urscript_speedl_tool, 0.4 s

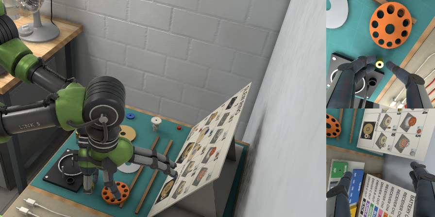R 23 621 511, 62 78 5, 78 -62 5, 126, tips 0 -75 146, 12 74 147, -12 74 147. L -119 829 657, 0 100 0, 2 0 -100, 23, tips 0 20 145, 12 -19 146, -12 -19 146. Camera 854, 7 62 78, 99 -11 0

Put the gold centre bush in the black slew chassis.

speedl(in_tool([0.000, 0.000, 0.000, 0.00, 0.00, 0.00]), a=5) # right
rq_move(0) # right
set_thumb([0.000, 0.000, 0.000]) # right
set_index([0.000, 0.000, 0.000]) # right
set_middle([0.000, 0.000, 0.000]) # right
speedl(in_tool([-0.001, 0.001, 0.002, 0.00, 0.00, 0.00]), a=5) # left
rq_move(218) # left
set_thumb([0.000, -0.008, 0.000]) # left
set_index([0.000, 0.010, 0.000]) # left
set_middle([0.000, 0.010, 0.000]) # left
